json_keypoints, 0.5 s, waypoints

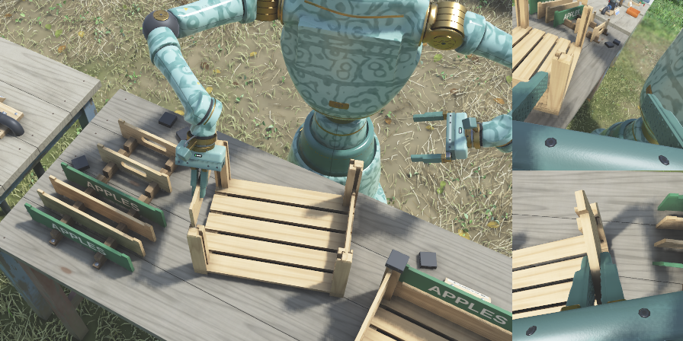R 622 -276 259, 50 2 -86, 5 -100 0, 8. L 344 220 271, 4 -95 -31, -99 -8 11, 110. Base. Camera 1394 84 1553, -55 -15 -82, -24 97 -2
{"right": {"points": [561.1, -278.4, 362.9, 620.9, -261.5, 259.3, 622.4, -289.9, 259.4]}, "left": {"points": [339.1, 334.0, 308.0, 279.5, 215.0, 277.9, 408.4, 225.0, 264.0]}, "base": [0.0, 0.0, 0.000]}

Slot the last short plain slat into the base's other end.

{"right": {"points": [559.4, -278.5, 254.0, 619.4, -265.7, 150.4, 620.4, -285.7, 150.5]}, "left": {"points": [339.1, 334.2, 308.1, 279.2, 215.3, 278.0, 408.1, 225.0, 264.1]}, "base": [0.0, -0.2, 0.000]}
